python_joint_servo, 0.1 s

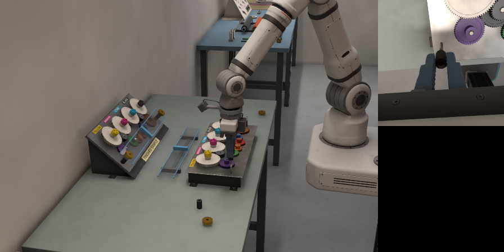R joints -40 19 120 0 41 37, 395 282 122, 0 0 -100, 5 -100 0, 15. Torso joints 503. Base. Camera 105 1619 823, 28 -87 -41, -96 -29 -3
arm.servo_j([-0.700, 0.333, 2.091, 0.000, 0.717, 0.646])
arm.gripper.move(0.015)
torso.move(0.503)
base.move(0.000, 0.000, 0.000)

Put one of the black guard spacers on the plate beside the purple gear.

arm.servo_j([-0.700, 0.335, 2.095, 0.001, 0.714, 0.647])
arm.gripper.move(0.000)
